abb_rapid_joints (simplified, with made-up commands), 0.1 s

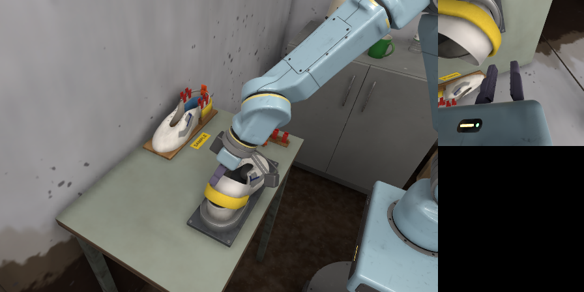R joints 0 26 34 114 -28 24 36, 515 255 167, 31 30 -90, -13 95 27, 24. Torso joints 456. Camera 325 630 638, 33 -66 -67, -87 -49 5
MoveAbsJ [0.2,25.8,34.4,114.0,-27.5,23.6,36.0], v10, fine, tool0;
g_MoveTo 24.0;
Set_torso [456.4];

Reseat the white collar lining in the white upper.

MoveAbsJ [0.1,23.8,33.1,118.0,-34.2,15.8,29.7], v200, fine, tool0;
